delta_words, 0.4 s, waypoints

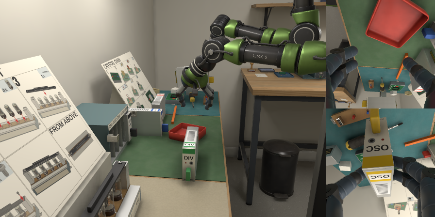R 187 246 1380, -40 91 14, -34 -1 -94, 28, tips 0 -24 145, 12 21 146, -12 21 146. L 109 301 970, 8 91 42, -98 0 18, 69, tips 0 44 146, 12 -42 147, -12 -43 147. Base. Camera 1286, -1 31 95, 100 2 0

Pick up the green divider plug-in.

R up 3 near 5 tipaway 0 close 15t500533484i500471487m500469485 L left 1 near 5 tipaway 0 open 1t500500500i500500500m500499500 B500593500
